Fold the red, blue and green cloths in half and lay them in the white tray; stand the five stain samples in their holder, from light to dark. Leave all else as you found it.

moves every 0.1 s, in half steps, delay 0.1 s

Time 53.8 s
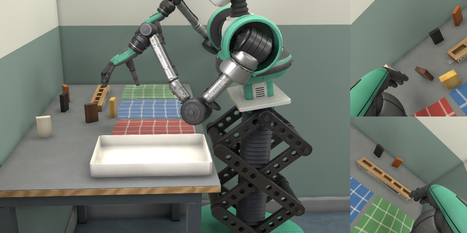C519 R475572722499600501400499495096t515488623i521606624m504606625r487607622l472604602e551580762 L454596620501600500600499505096t515512623i521394624m504394625r487393622l472396602e522612594

hold
Lm500502500
Li498500500m500519499r500511501l500502501
Li496500500m500544485r500542494l502524507
Li495500500m502554462r502563467l506554496
Lm502539457r503549448l507560468
Li498500500m502516471r502521458l504536455
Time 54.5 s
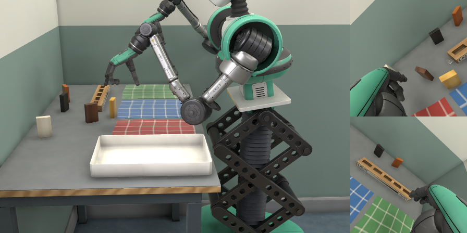C519 R475572722499600501400499495096t515488623i521606624m504606625r487607622l472604602e551580762 L454595620501600500600499505073t515512623i516396624m506453590r489458589l477452596e522612594

Ll501510466
Lm500501494l500500487
Lm500500495r500500498
Rm500498500 Lr500500498l501500498
Ri498500500m500481499r500489501l500498501 Lr500500498
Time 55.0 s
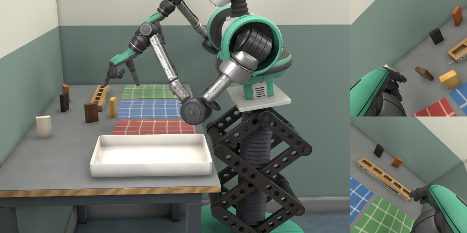C519 R475572722499600501400499495096t515488623i521606624m504606625r487607622l472604602e551580762 L454595620501600500600499505072t515512623i515394624m506456575r490461569l479462562e522612594

Ri496500500m500456485r500458494l502476507 Lr500500498
Ri495500500m502446462r502437467l506446496 Ll500499499
Rm502461457r503451448l507440468
Ri498500500m502484471l505464455 Lr500499499l500499499
Rl501490466
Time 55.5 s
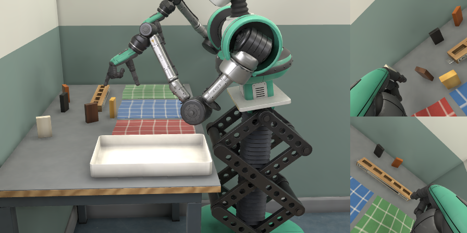C519 R475572722499600501400499495071t515488623i516604624m506544581r490539574l479538576e551580762 L454595620501600500600499505072t515512623i515394624m506456574r490460567l479461560e522612594

Rm500499494l500501485
Ri500499500m500500495r500501495
R500498500t500506501i500494501l500501497 L500498500t500494502i500505502
R500496500t500511501i500489501 L500496500t500489502i500511502e504500518
Rt500512501i500486501 Lt500489501i500511501e507500522
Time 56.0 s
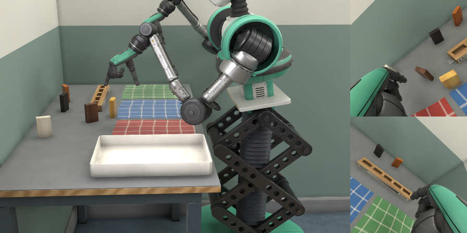C519 R475572722499600501400499495062t515494624i515598625m506544574r490540566l478539560e551580762 L454595620501600500600499505063t515507625i515400626m506456574r490460566l479461560e522612595

Rt500513500i500486500 L502498501t500489500i500512500
Rt500512500i500487500 Lt500491499i500510499
Rt500513500i500489500 Lt500490500i500511500
Rt500506500i500495500 Lt500489500i500506500
Rt500504500i500497500 Lt500496500i500505500
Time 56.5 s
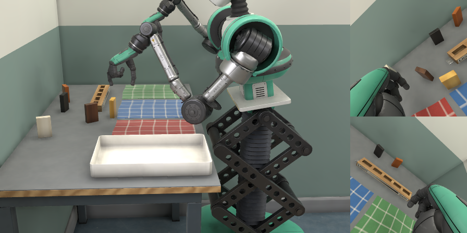C519 R475572722499600501400499495034t515512624i515579625m506544574r490540566l478539560e551579762 L454595620501600500600499505038t515490625i515418625m506456574r490460566l479461560e523612597

Rt500503500 Lt500497500i500504500 B498502500
Rt500503500 Lt500498500 B489508501
Rt500507499i500491499m500500499r500500499 Lt500497500 B477517503
Rt500501500i499500500m501500500r499500500 Li500504500 B466524504
R514490491m500500501r499500500 Lt501487498i501515498m500500498r500500498l500500498 B461528504
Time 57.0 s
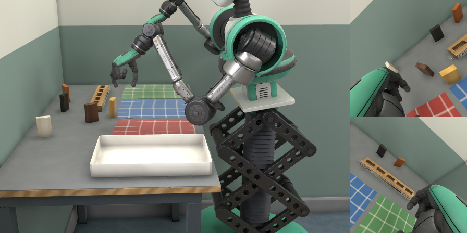C519 R485572715500600500400500494027t515517624i515575625m507544574r490540566l478539559e559579757 L464595613501600500600499505029t515485625i516424625m506456574r490460566l479461560e531612591

Rm500500501r500500501 Lt500497500i500503500m501500500r500500499l500500499 B461528504
Ri500501500r501500500 Lt499502500i499495500m500500501 B468524504
Lm500500501r500500501l500500501 B480515503
hold
Lt500501500
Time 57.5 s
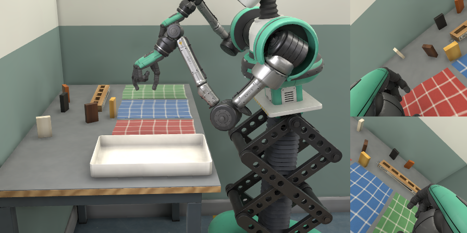C519 R497572705499600501400499494029t515516624i515578625m506544575r490540566l478539559e571579747 L477595603500600500600500506030t515484624i515423625m506456574r490460566l478461559e546612581

hold
hold
hold
hold
hold
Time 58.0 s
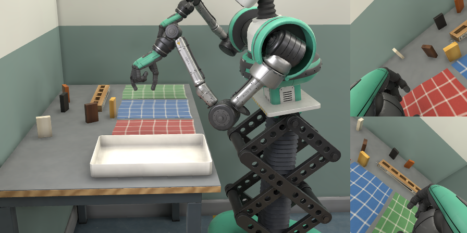C519 R496572706499600501400499494029t515516624i515578625m506544575r490540566l478539559e571579748 L476595604500600500600500506030t515484624i515422625m506456574r490460566l478461560e545612581

hold
hold
hold
hold
L499498502500502500500
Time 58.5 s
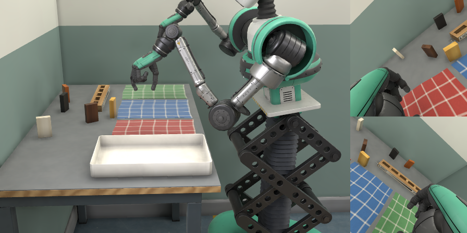C519 R496572706499600501400499494029t515516624i515578625m506544575r490540566l478539559e571579748 L476595604501600500600499506030t515484624i515422625m506456574r490460566l478461560e545612581

L497494510498508504500
L493488521495518506500e489494490
L492480537491528509500e481488481
L489476551486540513500e473482475
L492474563483550516500e468478470
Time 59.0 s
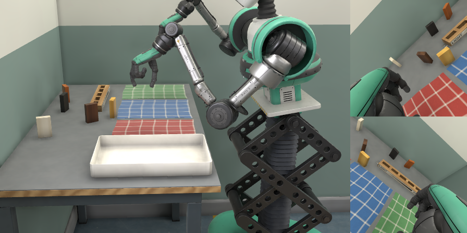C519 R496572706499600501400499494029t515516624i515578625m506544575r490540566l478539559e571579748 L474591611494600494599506487030t515484624i515422625m506456574r490460566l478461560e542610578

L494478571481558515500e464472465
L500482579478566516500e460464459
L507492582475572514500e457458453
L516506578472576510500e457450448
L521522567469576504500e457444444
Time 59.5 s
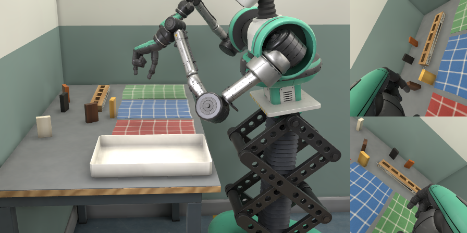C519 R496572706499600501400499494029t515516624i515578625m506544575r490540566l478539559e571579748 L474588630474595482574508433030t515484624i515422625m506456574r490460566l478461560e531600568

L522534552470574498500e459436440
L524548533471570491500e463430436
L522554509473564486500e472424433
L520558488479556480500e479420433
L514554469483546476500e485418434
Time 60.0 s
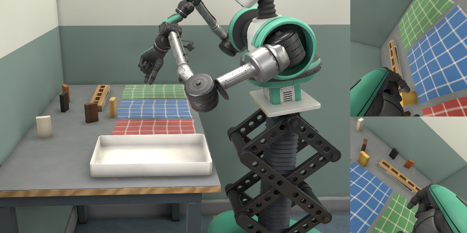C519 R496572706499600501400499494029t515516624i515578625m506544575r490540566l478539559e571579748 L479599637468591476524483404030t515484624i515422625m506456574r490460566l478461560e523582553

L507548452490534472500e491418435
L498536438495524470500e500418435
L493522431502514470500e507420438
L485508429509504473500e514424442
L480496431514496478500e519432447
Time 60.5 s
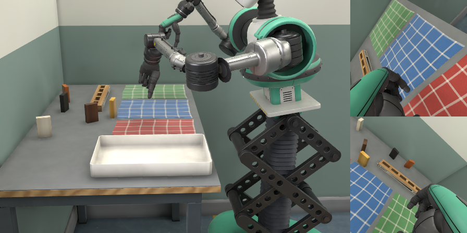C519 R496572706499600501400499494029t515516624i515578625m506544575r490540566l478539559e571579748 L480608623485596478499477403030t515484624i515422625m506456574r490460566l478461560e523562537

L474486433516490481500e523438451
L471480438519486485500e524446458
L470474444519484490500e527454462
L472474449520484492500e526462466
L475474458516486495500e523470474
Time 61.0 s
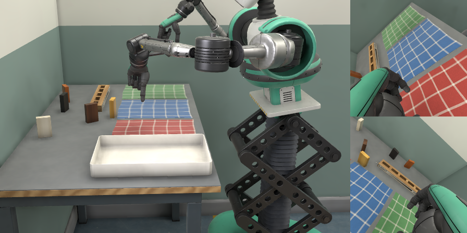C519 R496572706499600501400499494029t515516624i515578625m506544575r490540566l478539559e571579748 L473604608498600492508493401030t515484624i515422625m506456574r490460566l478461560e529549526

L477478466513488498500e516480481
L485484477510492498500e515484485
L491490486507494499500
L497496494
hold
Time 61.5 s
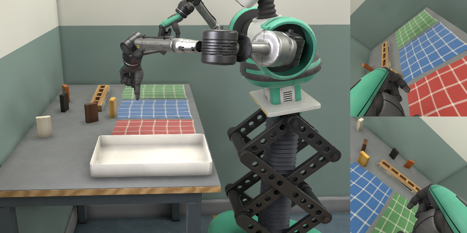C519 R496572706499600501400499494029t515516624i515578625m506544575r490540566l478539559e571579748 L470600603500600500515500401030t515484624i515422625m506456574r490460566l478461560e532545523

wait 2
R499500497
R498502495498498499500
R495506488497494501500 L500498500
R490512481496492500500e489512494
R485516472496488500500e484516492
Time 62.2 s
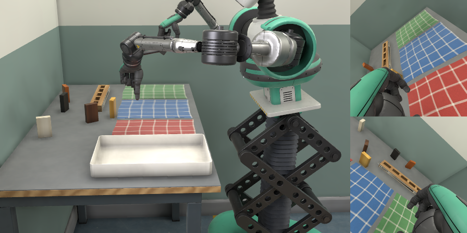C519 R495573705499600499400499491029t515516624i515578625m506544575r490540566l478539559e570580747 L470600603500600500515500401030t515484624i515422625m506456574r490460566l478461560e532545523

R481520463494486499500e480516490
R479522453491482500500e479516489
R480526442488478501500e476520485
R479528433488476501500e473522483
R479526424488474501500e467520481
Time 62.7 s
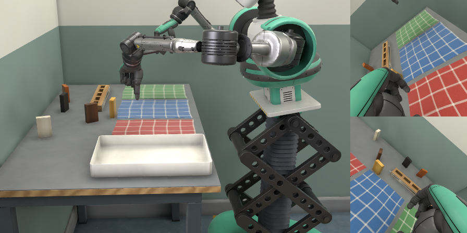C519 R490579693501600492403499476029t515516624i515578625m506544575r490540566l478539559e564584744 L470600603500600500515500401030t515484624i515422625m506456574r490460566l478461560e532545523

R480528413487470502500e462520478
R483528403489468503500
R487528394489464503500
R491524387489462503500e452514471
R499526380488462505500e452508471
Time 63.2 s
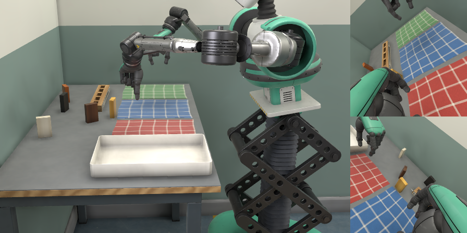C519 R486586669503599484413495450029t515516624i515578625m506544575r490540566l478539559e553588738 L470600603500600500515500401030t515484624i515422625m506456574r490460566l478461560e532545523

R507526378490462506500e450502470
R517528376493460505500e447500468
R523526377495458506500e446494465
R532530382496460507500e448488466
R539534390499460506500e450484467
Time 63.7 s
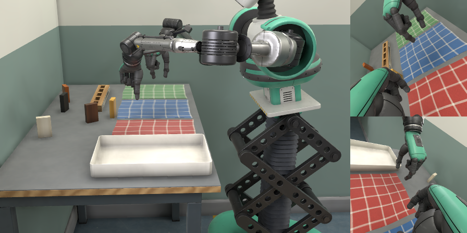C519 R488593638505598481436488424029t515516624i515578625m506544575r490540566l478539559e539587729 L470600603500600500515500401030t515484624i515422625m506456574r490460566l478461560e532545523

R544538399501462507500e452480466
R545540409503464506500e454476467
R549542419505466507500e458474469
R548546433505466507500e461472471
R546548447506470505500e466470474
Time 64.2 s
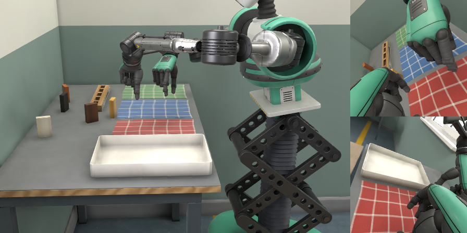C519 R499604615505599486464489407029t515516624i515578625m506544575r490540566l478539559e527581721 L470600603500600500515500401030t515484624i515422625m506456574r490460566l478461560e532545523

R542548459508472506500e470470475
R538546470508476506500e474470477
R532544478509480505500e477472479
R525542486509482505500e480474483
R522536491509484505500e483476485
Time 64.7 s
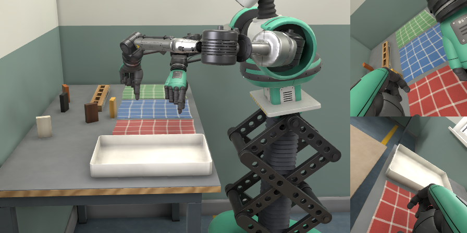C519 R508616606503600495485495401029t515516624i515578625m506544575r490540566l478539559e521574715 L470600603500600500515500401030t515484624i515422625m506456574r490460566l478461560e532545523

R518532496507488504500e488482489
R513522498505492503500e491484491
R509516500504494502500e494490495
R504508500e496494498
hold
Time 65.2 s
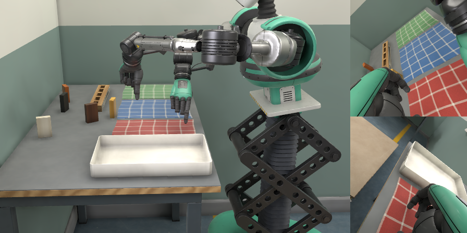C519 R512622605500600500494500400029t515516624i515578625m506544575r490540566l478539559e518571713 L470600603500600500515500401030t515484624i515422625m506456574r490460566l478461560e532545523

hold
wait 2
R500498500 L502498501
R500496500e495510502 L502496501e499506497
Re490518502 Le497516494
Re485528503 Le496526491
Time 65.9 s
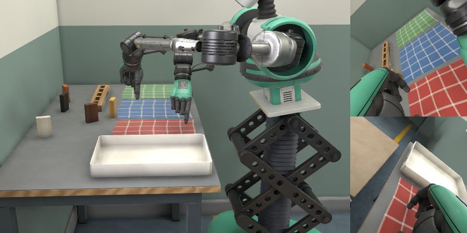C519 R512622605500600500494500400029t515516624i515578625m506544575r490540566l478539559e517572713 L470600603500600500515500401030t515484624i515422625m506456574r490460566l478461560e532547523

Re483526502 Le496526491
Re481530501 Le495528493
R500498500e482528500 L500496500e495526493
Re485524499 Le494524495
Re488518498 L500500500e496520495
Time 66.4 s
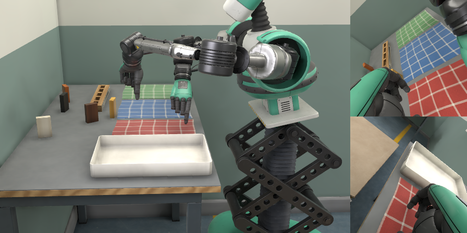C519 R512623605500600500494500400029t515516624i515578625m506544575r490540566l478539559e513579713 L470600603500600500515500401030t515484624i515422625m506456574r490460566l478461560e530554521

R500500500 Le496514498
L502500501
hold
R502500501
hold
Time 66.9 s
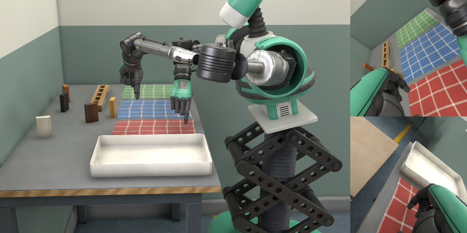C519 R512622605500600500494500400029t515516624i515578625m506544575r490540566l478539559e512581713 L470600603500600500515500401030t515484624i515422625m506456574r490460566l478461560e530555520

hold
L491516500
L480532499
L469554500
L461568498
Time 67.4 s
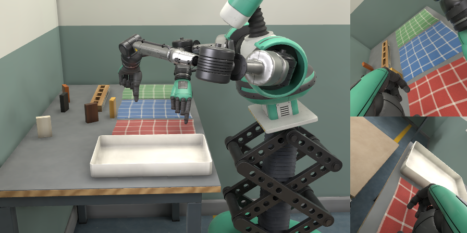C519 R512623605500600500494500400029t515516624i515578625m506544575r490540566l478539559e512581713 L467604603500600500515500401030t515484624i515422625m506456574r490460566l478461560e528558522

L456576498e477530522
L456572498e475530526
L465558498e479524523
L476542499
L488520498
